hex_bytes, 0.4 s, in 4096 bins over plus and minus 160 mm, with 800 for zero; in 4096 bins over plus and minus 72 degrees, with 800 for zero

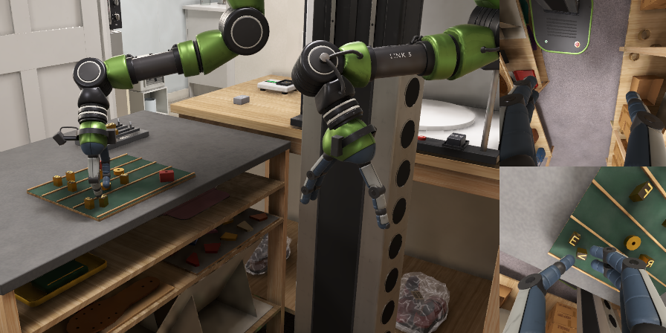R -332 476 1124, -1 100 7, -10 -7 99, 22, tips 0 -20 146, 12 18 147, -12 19 147. L 162 394 845, 0 100 0, 73 0 -68, 126, tips 0 75 145, 12 -74 147, -12 -74 147. Base. Camera 533, 0 36 93, 100 0 0

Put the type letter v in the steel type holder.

8067FF813800800800D2D800800800800800800800800800800800800800800800000800800800800800800800800800800800800
